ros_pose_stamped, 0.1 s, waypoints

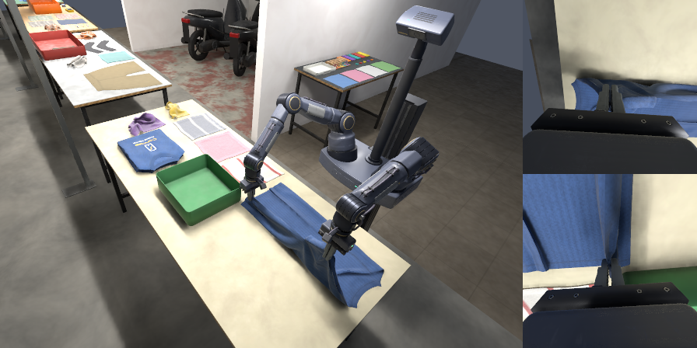R 594 -254 45, 0 0 -100, 100 0 0, 5. L 662 248 211, 14 0 -99, -1 -100 0, 4. Base. Camera 1254 502 1045, -53 -56 -64, -77 64 8
right_pose: {position: {x: 0.5936, y: -0.2541, z: 0.0451}, orientation: {x: 0.708, y: 0.707, z: 0.001, w: 0.000}}
right_gripper: {position: 0.0049}
left_pose: {position: {x: 0.6619, y: 0.2484, z: 0.2114}, orientation: {x: 0.997, y: -0.004, z: 0.071, w: 0.001}}
left_gripper: {position: 0.0037}
base: {forward: 0.0000, left: 0.0000, turn_left: 0.000}

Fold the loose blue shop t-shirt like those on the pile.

right_pose: {position: {x: 0.5934, y: -0.2544, z: 0.0449}, orientation: {x: 0.704, y: 0.710, z: 0.001, w: 0.001}}
right_gripper: {position: 0.0044}
left_pose: {position: {x: 0.6882, y: 0.2499, z: 0.2019}, orientation: {x: 0.997, y: -0.004, z: 0.077, w: -0.003}}
left_gripper: {position: 0.0000}
base: {forward: -0.0001, left: 0.0000, turn_left: 0.000}
